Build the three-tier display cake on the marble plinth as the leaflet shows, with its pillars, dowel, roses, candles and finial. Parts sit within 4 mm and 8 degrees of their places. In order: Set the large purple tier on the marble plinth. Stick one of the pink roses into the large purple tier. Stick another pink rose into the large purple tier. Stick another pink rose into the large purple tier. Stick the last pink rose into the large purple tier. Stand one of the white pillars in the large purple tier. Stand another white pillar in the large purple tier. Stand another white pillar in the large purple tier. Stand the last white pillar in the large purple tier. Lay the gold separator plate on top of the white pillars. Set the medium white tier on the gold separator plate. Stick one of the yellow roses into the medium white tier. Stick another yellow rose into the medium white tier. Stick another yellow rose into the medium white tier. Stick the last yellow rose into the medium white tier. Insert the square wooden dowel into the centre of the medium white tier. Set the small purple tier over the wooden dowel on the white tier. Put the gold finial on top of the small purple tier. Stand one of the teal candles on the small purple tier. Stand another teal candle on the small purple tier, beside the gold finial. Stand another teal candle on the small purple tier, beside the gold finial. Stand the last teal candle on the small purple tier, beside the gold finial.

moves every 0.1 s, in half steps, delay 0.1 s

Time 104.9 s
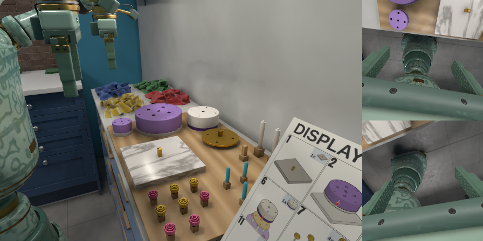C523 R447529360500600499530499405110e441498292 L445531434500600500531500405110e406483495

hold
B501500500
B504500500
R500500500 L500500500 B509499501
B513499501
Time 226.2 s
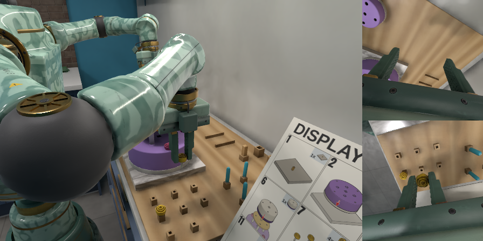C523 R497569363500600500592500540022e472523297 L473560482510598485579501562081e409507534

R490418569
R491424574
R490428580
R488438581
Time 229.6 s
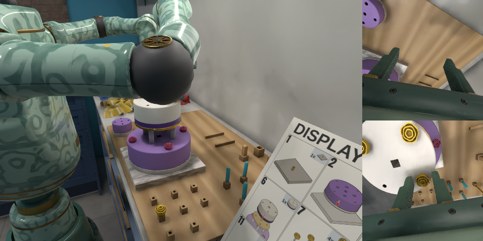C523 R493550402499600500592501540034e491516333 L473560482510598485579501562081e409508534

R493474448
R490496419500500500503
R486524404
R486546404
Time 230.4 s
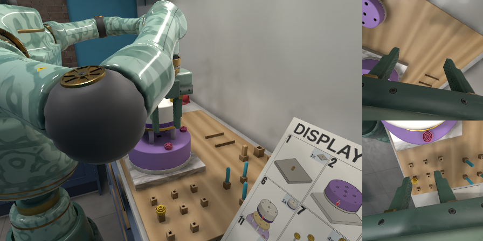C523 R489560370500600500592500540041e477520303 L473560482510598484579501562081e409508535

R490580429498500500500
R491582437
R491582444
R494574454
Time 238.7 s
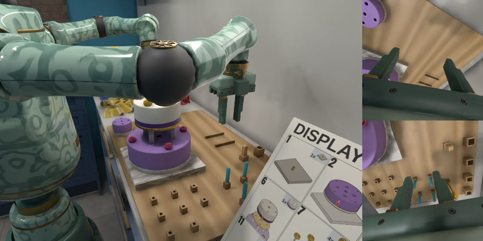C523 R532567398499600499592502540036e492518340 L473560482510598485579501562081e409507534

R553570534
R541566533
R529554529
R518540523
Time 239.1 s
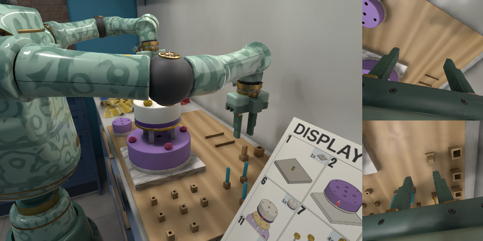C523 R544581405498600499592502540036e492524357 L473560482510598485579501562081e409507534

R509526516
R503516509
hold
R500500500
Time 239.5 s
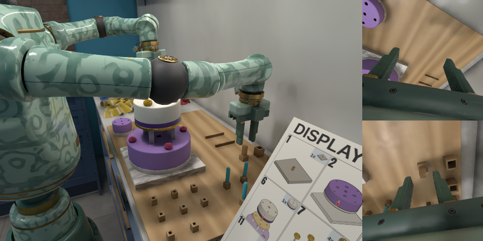C523 R547588408499600499592501540036e490527365 L473560482510598485579501562081e409507534

hold
hold
R500508500
R500518500
R500522500
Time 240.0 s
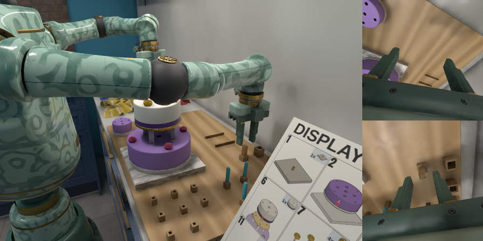C523 R547589408499600499592501540036e490527365 L473560482510598485579501562081e409508534

R498520500
R498516500
R500510500
hold
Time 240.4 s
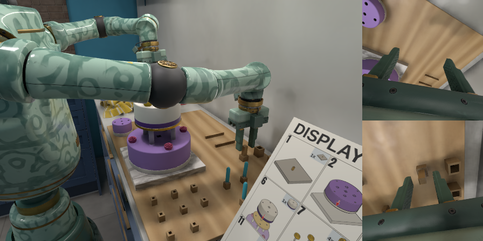C523 R547593408499600499592501540036e489530366 L473560482510598485579501562081e409508535

hold
R498498500500498500463
hold
hold
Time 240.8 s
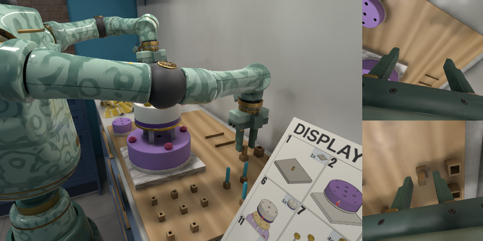C523 R547594408499600499591501541035e489530367 L473560482510598485579501562081e409508534

hold
hold
R500490500
R500478500
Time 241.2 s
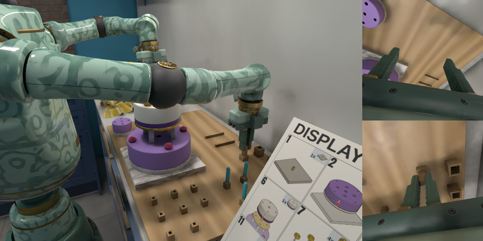C523 R547594408499600499591501541011e489530367 L473560482510598485579501562081e409508534

R500460498
R496448499
R478442500
R454438498
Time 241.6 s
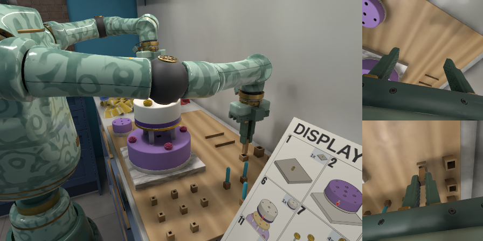C523 R547586408499600499591501541011e490526364 L473560482510598484579501562081e409508534

R440432496
R434424497502502502500
R431420498
R429420498
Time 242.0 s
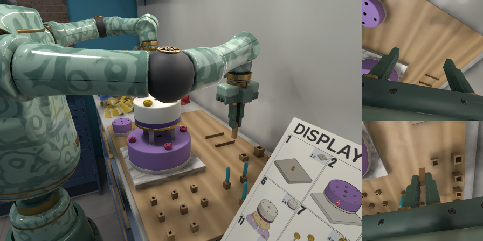C523 R536572408501600500591499540011e492520350 L473560482510598484579501562081e409508534

R429422498499500504500e499468471
R429424498
R427424500
R425426497
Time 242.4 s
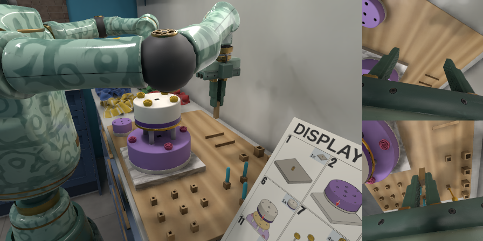C523 R521555407500600500592500540011e492513343 L473560482510598484579502562081e409507534

R423428497
R421430499
R415436499
R413446499
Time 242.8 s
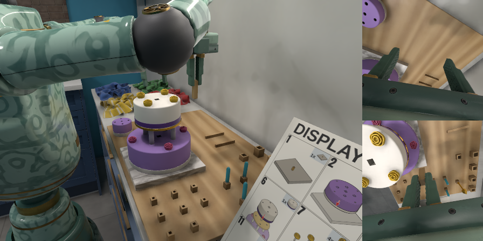C523 R505540407500600500592500540011e491505339 L473560482510598484579501562081e409508534

R411468497
R417492498
R437516499499502504500
R457528501
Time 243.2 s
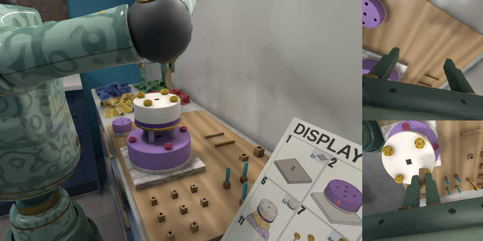C523 R487533406501600500592499540011e491502339 L473560482510598484579501562081e409507534

R476526500500500502500
R488518500
R494508499
hold
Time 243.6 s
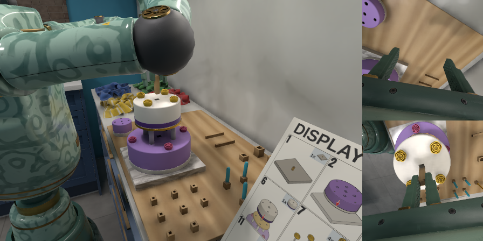C523 R481538406500600500592500539011e491507340 L473560482510598485579501562081e409507534

hold
R498506500
R498512502
R498514500
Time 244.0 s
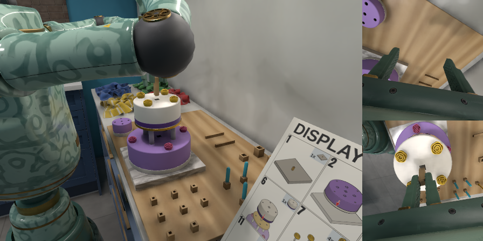C523 R481539406499600500592501539011e491507339 L473560482510598485579501562081e409507534

R500512500
R500514500
R498518500
R498526500
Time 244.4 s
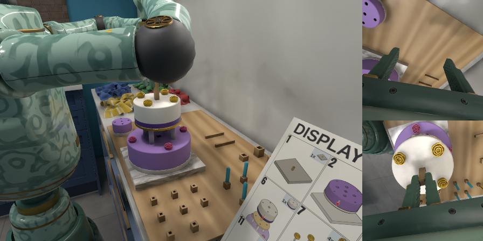C523 R481542406499600500592501539011e492510339 L473560482510598485579501562081e409507534

R500534500
R500534500e501528496
R498528500e500526498
R498514500e500516500
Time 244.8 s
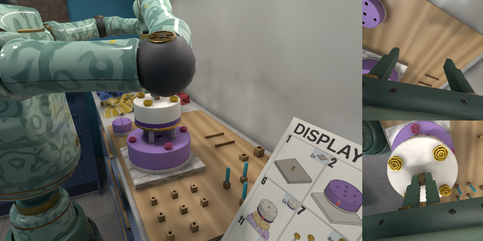C523 R481549406499600500592501539011e492514339 L473560482510598485579501562081e409507534

hold
hold
R500500500500498500517
hold
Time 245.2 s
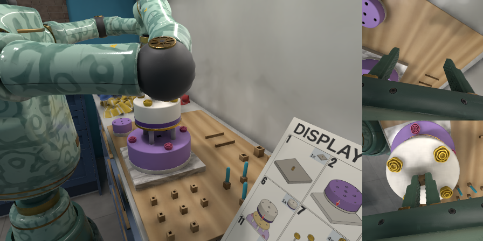C523 R481550406500600500592501539011e492516339 L473560482510598485579501562081e409507534

hold
R498500498
R498496498
R498482500
R494466501
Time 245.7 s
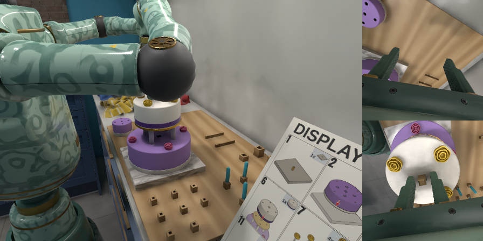C523 R481550406500600500592501540028e492516339 L473560482510598485579501562081e409507534

R472464499500492500500
R445470499500482500505
R437480503500472500500
R438490507500466502506
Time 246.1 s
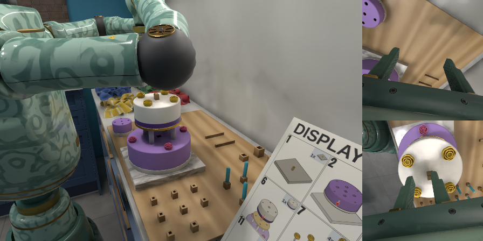C523 R475544406500600500589500546033e492512341 L473560482510598485579501562081e409507534

R443498512499464504500
R447502513499464504505
R453506514500462502500
R456510517500462502505
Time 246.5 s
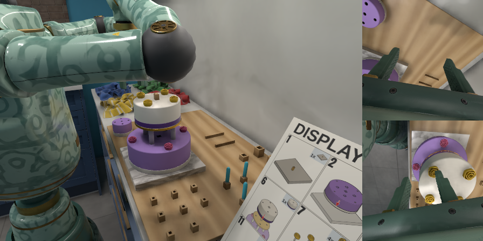C523 R463543409498600499574502567044e492511348 L473560482510598485579501562081e409507534

R460512518500464502500
R464514518500464502504
R468514519500464502500
R468516519500464502505
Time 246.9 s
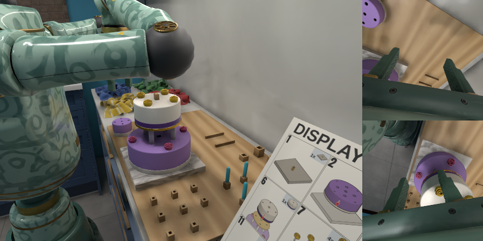C523 R455545413498600499552502585053e492512355 L473560482510598485579501562081e409507534

R470516521500464502500
R472518520499464504504
R474518520499464504500
R474518520500464502504
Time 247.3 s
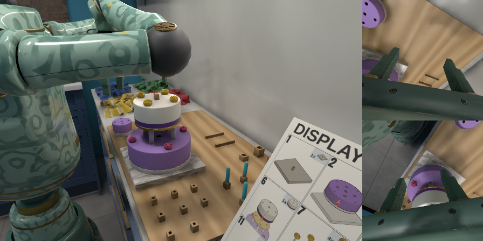C523 R448549417497600497527504596062e491512363 L473560482510598485579501562081e409507534

R476518520502464502500
R478520521502464502504
R480520521502464502500e493512527
R480520521500464502504
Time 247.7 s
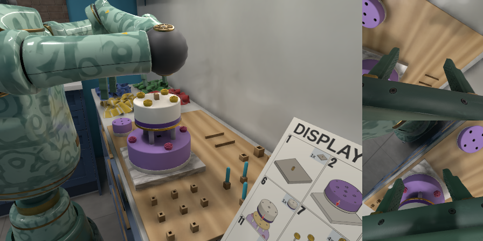C523 R443553422496600496500504600070e490513369 L473560482510598485579501562081e409507534

R482520521500464502500
R482522521500464502505
R482522521502464502500
R484522522502464502504
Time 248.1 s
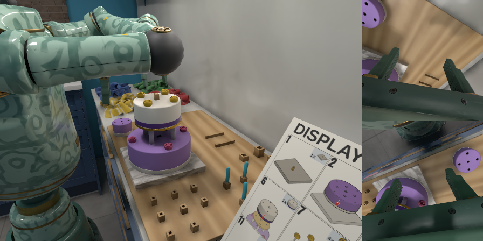C523 R440558426495600494472505596079e488514376 L473560482510598485579501562081e409507534

R486522522500464500500
R486524524500464500504
R488526524502462502500
R488526524502464502504
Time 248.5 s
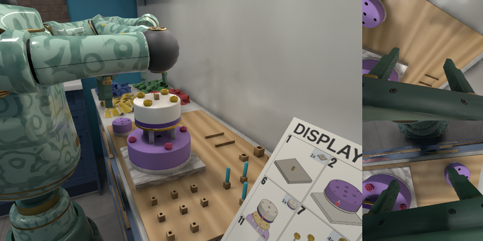C523 R436563431496600493447504585087e485514382 L473560482510598485579501562081e409507534

R490526525500464502500
R491526527500464502500
R491526529500464502500
R493528529502464502500
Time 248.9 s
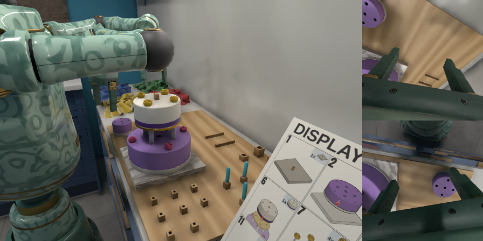C523 R434569437497600491426503567091e483515387 L473560482510598485579501562081e409507534

R497530530502464502500
R499530530502464502500
R500532535500464502500
R504534537500464500500
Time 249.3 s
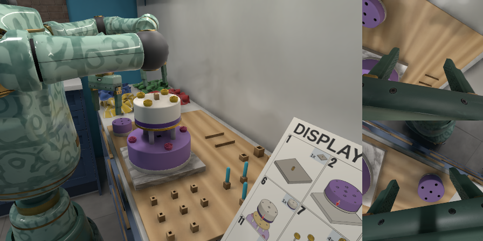C523 R433576444497600490410502544091e479516393 L473560482510598485579501562081e409507534

R511536541502464500500
R519536542502466502500
R525532541502476502500
R528526535502486500500
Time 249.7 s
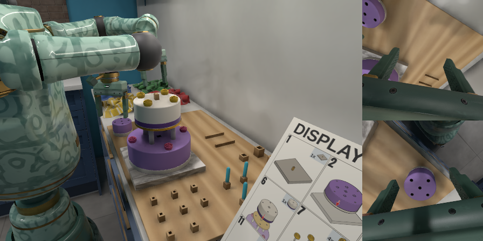C523 R436584452499599489402500518091e475517399 L473560482510598485579501562081e409507534

R522516524
R516508515
R507504507
hold
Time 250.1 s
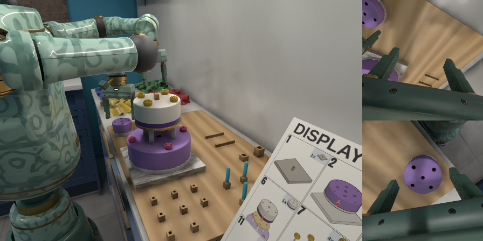C523 R440588458499599490401500512091e473519401 L473560482510598485579501562081e409507534

hold
R500498498500498500500
hold
hold
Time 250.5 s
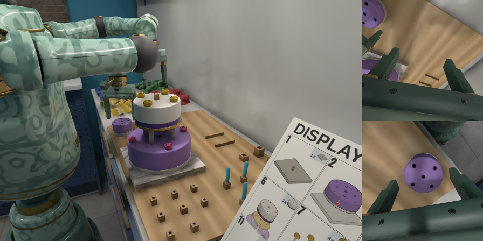C523 R441588458499599490401500511091e473519401 L473560482510598485579501562081e409508534

R496516499e498518502
R496532499
R496538499
R498534500
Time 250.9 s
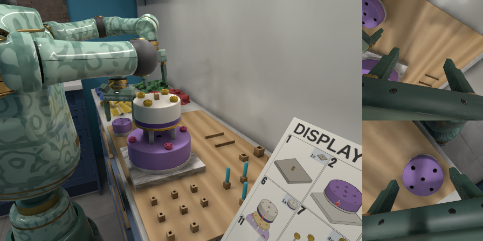C523 R440591458499599490401500511091e472522401 L473560482510598485579501562081e409508534

R498524500
R500512500
R500506500
hold
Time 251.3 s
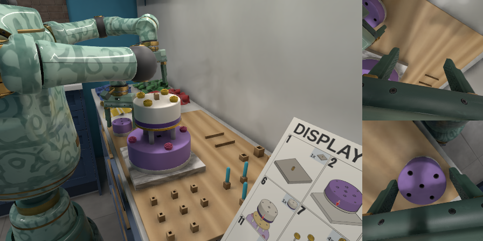C523 R440597458499599490401500511091e472525401 L473560482510598485579501562081e409508534

hold
R500498498500500500460
R500498498500500500460
R500498500500500500460
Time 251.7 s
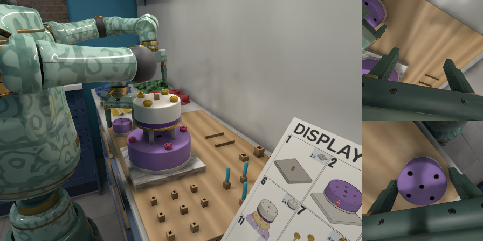C523 R440597458499599490401500511076e472526401 L473560482510598485579501562081e409508534

R498500500500500500490
R498496500500500500490
R498482500500500500490
R497464495
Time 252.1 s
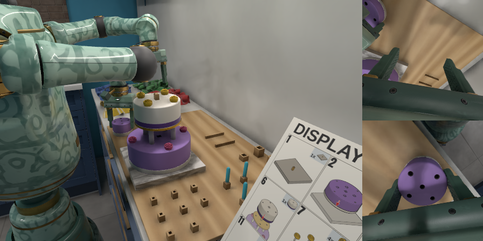C523 R440597458499599490401500511073e472525401 L473560482510598485579501562081e409508534

R489452472
R477446447
R477436431498498502500
R484426426498498502500
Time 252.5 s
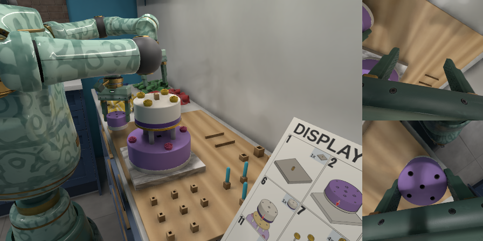C523 R437586451499600490401500511073e475520398 L473560482510598484579501562081e409508534

R495420426
R502418427498498502500e529458448
R510416429498496502500
R518414432
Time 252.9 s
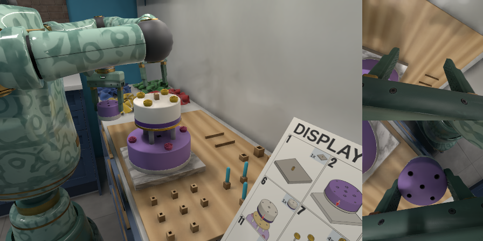C523 R437569436498600491400499509073e482510387 L473560482510598484579501562081e409508535

R525414435498498500500
R533414437498496500500
R539418438
R545420441498498500500
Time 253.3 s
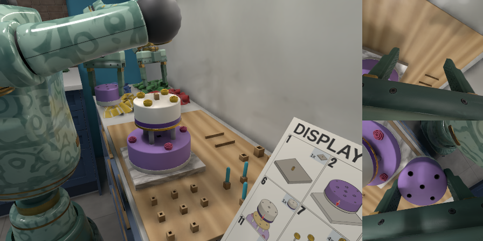C523 R443551422499600491400500507073e487499372 L473560482510598484579501562081e409508535

R554424444498498500500
R564430446498496500500
R578440451
R586456458500498500500
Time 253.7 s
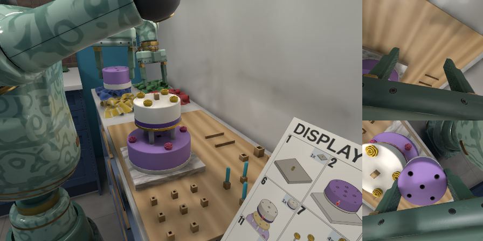C523 R456536410499600490400500504073e487488353 L473560482510598484579501562081e409508535

R592480471
R590504485
R573520498498498498500
R556526506
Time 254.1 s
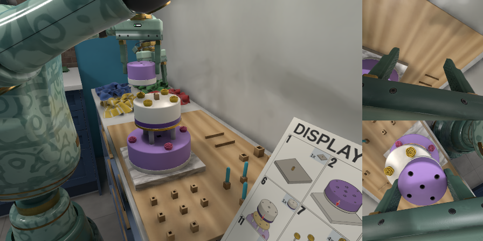C523 R474533405499599490400499504073e486485340 L473560482510598485579501562081e409508535

R535522506
R520516503
hold
R502502500
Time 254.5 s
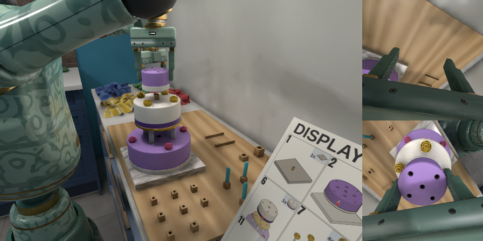C523 R481538406499599490400500503073e486487340 L473560482510598485579501562081e409508535

hold
hold
R498504500
R498508500
R498512500
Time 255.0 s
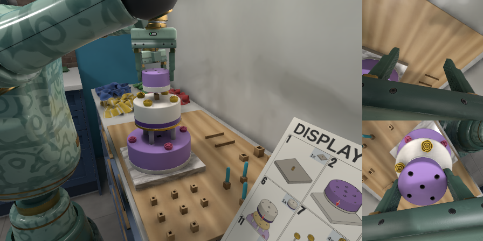C523 R481538406500599490400500503073e487487340 L473560482510598485579501562081e409508534

R500512500
R500514500
R498518500
R498522500
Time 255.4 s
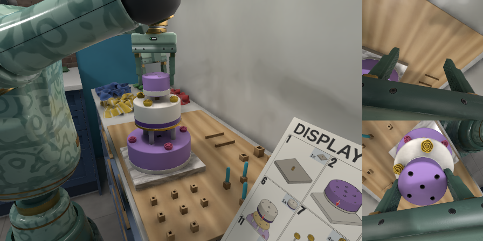C523 R481541406500599490400500503073e487489340 L473560482510598485579501562081e409508534

R498522500
R498514498
hold
hold
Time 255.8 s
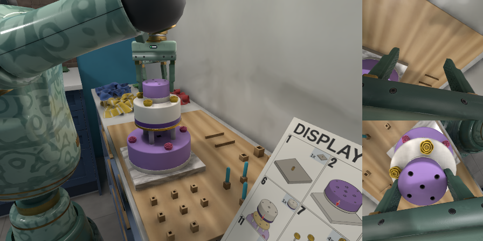C523 R481546406500599490400500503073e488492340 L473560482510598485579501562081e409508535

R500500500
R500500500500500500514
hold
hold
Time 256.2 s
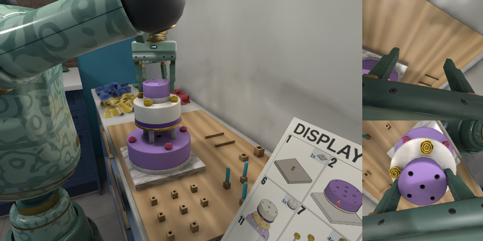C523 R481546406500599490400500503087e488492340 L473560482510598485579501562081e409508535

hold
R498498500
R498490500
R500478500
R500462500
